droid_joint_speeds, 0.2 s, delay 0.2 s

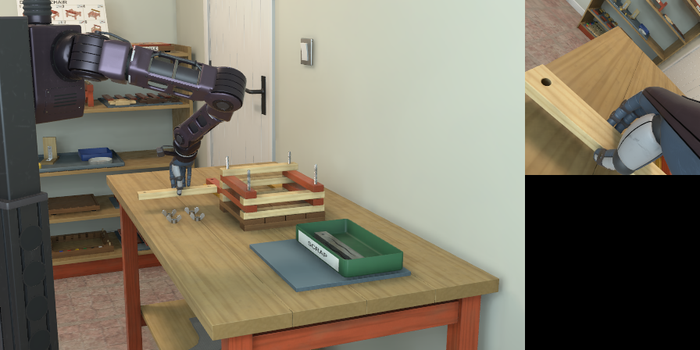R joints 72 51 -113 113 40 -27 32, 409 -96 52, 0 0 -100, 56 83 0, 25, tips 13 21 104, 17 59 105, 3 59 105, -11 58 103, -23 54 92. Torso joints 715. Base. Camera -1029 -1426 544, 79 57 -23, 58 -81 -1

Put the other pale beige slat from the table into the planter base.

[0.74, 0.32, -0.14, 0.38, 0.87, -0.18, -0.50, 0.87, -0.002, -0.005, 0.003, 0.000, 0.000, 0.000, 0.000, 0.000, 0.000, 0.000, 0.000, 0.000, 0.000, 0.000, 0.000, 0.000, 0.000, 0.000, 0.00]
